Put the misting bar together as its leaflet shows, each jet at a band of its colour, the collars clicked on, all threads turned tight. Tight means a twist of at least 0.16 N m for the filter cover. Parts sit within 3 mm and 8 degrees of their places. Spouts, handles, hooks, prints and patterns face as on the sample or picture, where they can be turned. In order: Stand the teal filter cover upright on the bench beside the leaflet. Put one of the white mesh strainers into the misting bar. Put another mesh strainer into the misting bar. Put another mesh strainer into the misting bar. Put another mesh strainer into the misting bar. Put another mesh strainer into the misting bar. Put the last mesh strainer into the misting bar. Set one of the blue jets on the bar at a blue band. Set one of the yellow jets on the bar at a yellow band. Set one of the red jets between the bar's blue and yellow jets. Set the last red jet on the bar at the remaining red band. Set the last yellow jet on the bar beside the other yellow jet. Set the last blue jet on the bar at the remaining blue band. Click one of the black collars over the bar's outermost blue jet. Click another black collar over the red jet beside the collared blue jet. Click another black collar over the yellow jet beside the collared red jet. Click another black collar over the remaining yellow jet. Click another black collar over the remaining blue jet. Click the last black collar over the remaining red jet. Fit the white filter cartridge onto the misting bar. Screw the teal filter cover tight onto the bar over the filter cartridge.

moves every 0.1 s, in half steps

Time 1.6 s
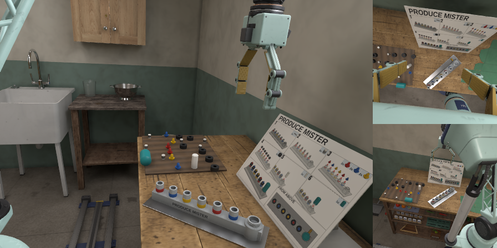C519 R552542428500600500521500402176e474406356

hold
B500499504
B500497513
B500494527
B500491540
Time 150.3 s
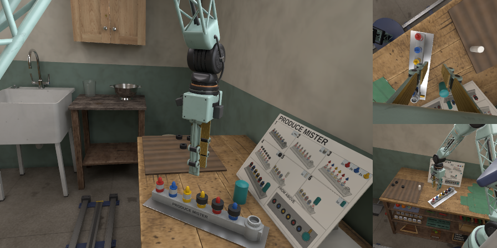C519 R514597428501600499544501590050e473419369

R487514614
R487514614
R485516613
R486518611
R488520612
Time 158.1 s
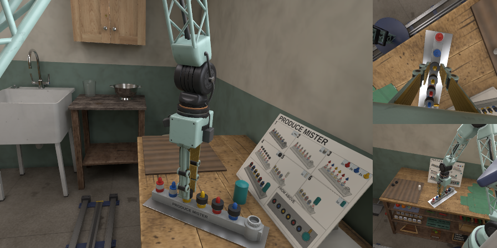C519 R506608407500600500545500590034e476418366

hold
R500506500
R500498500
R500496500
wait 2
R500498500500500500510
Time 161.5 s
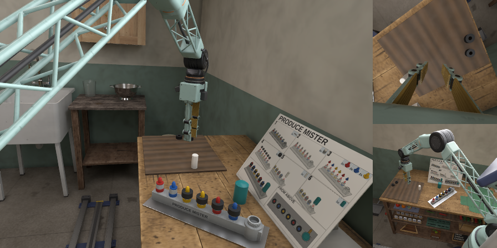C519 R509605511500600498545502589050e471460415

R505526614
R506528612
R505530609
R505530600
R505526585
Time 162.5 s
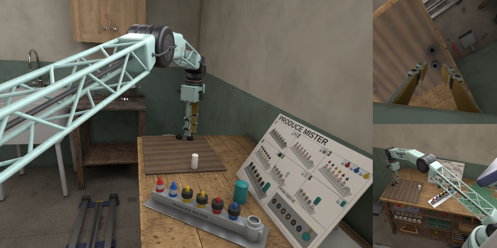C519 R510614547500600499545500589050e472508438

hold
hold
R502508501
R502518501
R502526501
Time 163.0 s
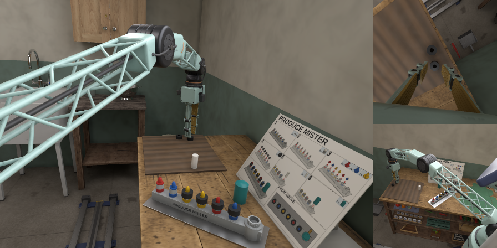C519 R510616547501600500545500589050e472508438

R503528499
R503522499
R500514500
hold
hold
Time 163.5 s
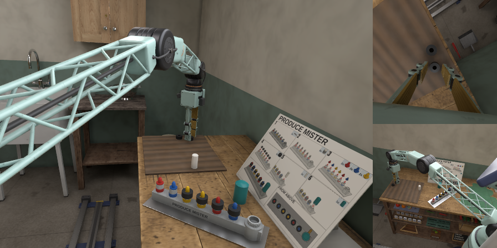C519 R510620547501600500545500589050e472510438

R500500500
R500502500500500500476
hold
hold
R500500500
hold
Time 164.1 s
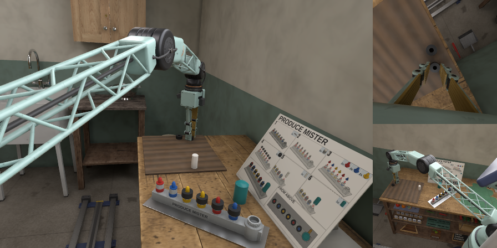C519 R510620547501600500545500589035e472510438

hold
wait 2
R500494496
R498486486
R496480462
R492478438
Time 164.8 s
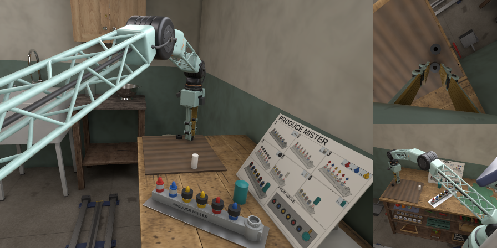C519 R510618542501600500545499590034e472502436

R489474417
R486472404
R486472395
R486474391
R487474389
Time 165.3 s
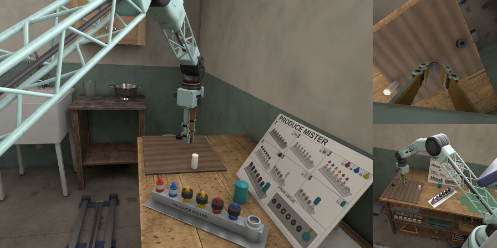C519 R507611516502600503545497589034e470468421

R485476388
R485478388
R485478388
R487480389
R487480389
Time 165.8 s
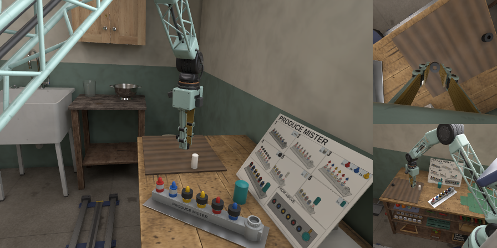C519 R503605486501600503545497589034e468445403

R486482391
R486482391
R487482389
R485482388
R485484388
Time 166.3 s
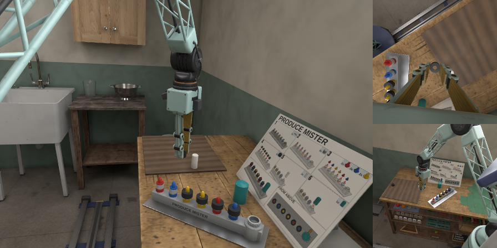C519 R500600456501600503544497590034e466428386

R486486391
R487488389
R487490389
R487494394
R488496401
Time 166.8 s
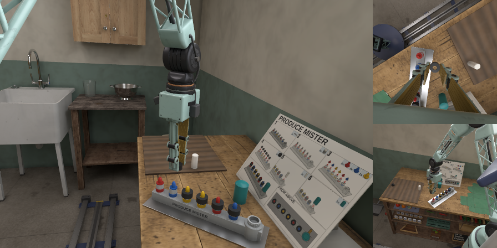C519 R496598427501600503545497589034e464416369

R490500415
R494504430
R496506454
R498506472
R499504488
